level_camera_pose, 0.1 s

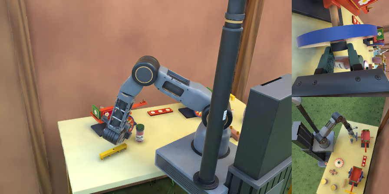R -68 760 1179, 25 41 88, 41 -87 28, 32. Base. Camera 1585, 2 44 90, 100 -4 0
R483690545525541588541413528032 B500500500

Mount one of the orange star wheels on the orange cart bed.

R483690545525540588540413528000
